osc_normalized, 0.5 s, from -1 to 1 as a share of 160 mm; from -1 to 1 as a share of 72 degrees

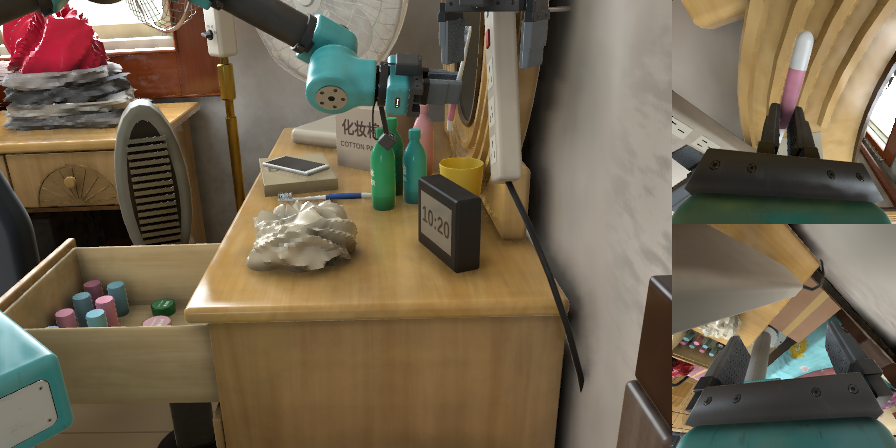R 670 -357 1025, 0 0 -100, 0 -100 0, 94. L 825 -206 951, 64 -76 -10, 72 55 42, 13. Camera -8 -739 1115, 67 65 -37, 68 -73 -5

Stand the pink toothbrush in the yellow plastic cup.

[0.000, 0.000, 0.000, 0.000, 0.000, 0.000, -1.00, 0.140, -0.024, -0.116, -0.127, 0.086, 0.165, 1.00]
